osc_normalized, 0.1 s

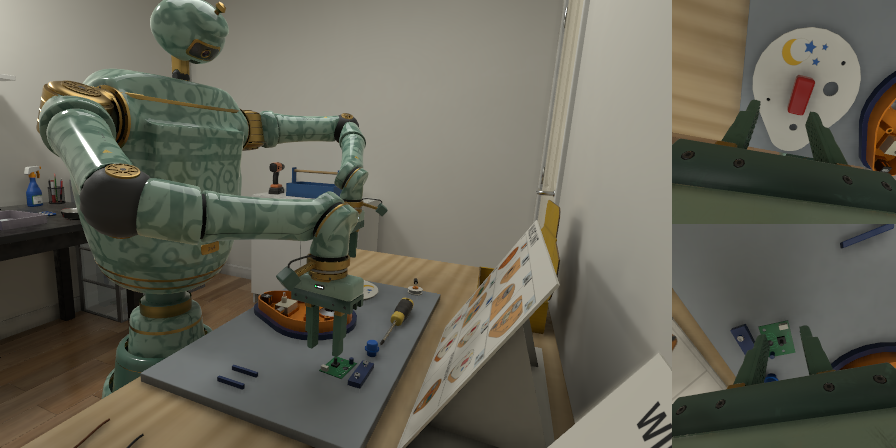R 538 -156 827, 0 0 -100, -100 10 0, 38. L 407 248 862, 0 0 -100, 2 -100 0, 56. Base. Camera 795 -705 1150, -40 90 -19, 91 42 4

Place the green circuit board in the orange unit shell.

[0.004, -0.001, -0.034, 0.000, 0.000, 0.000, 0.31, 0.000, 0.000, 0.000, 0.000, 0.000, 0.000, -0.02, 0.000, 0.000, 0.000]
